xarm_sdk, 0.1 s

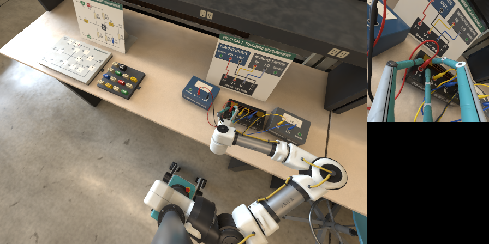R 631 -47 76, 92 1 -40, 9 -98 18, 27, tips 0 -21 200, 17 10 200, -17 9 200. Base. Camera 161 22 848, 31 18 -93, 48 -88 0
arm.set_servo_cartesian([631.2, -47.2, 75.8, 155.2, -63.9, 28.0])
arm.set_gripper_position(130)
arm.move_thumb(0.0, -20.7, 199.6)
arm.move_index(16.8, 9.9, 199.7)
arm.move_middle(-16.7, 9.5, 199.7)
base.move(0.0, 0.0, 0.0)

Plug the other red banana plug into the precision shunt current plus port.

arm.set_servo_cartesian([632.8, -47.0, 78.5, 168.1, -49.8, 21.8])
arm.move_thumb(0.0, -19.8, 199.6)
arm.move_index(16.9, 9.8, 199.6)
arm.move_middle(-17.1, 9.6, 199.8)
base.move(0.1, 0.0, 0.0)
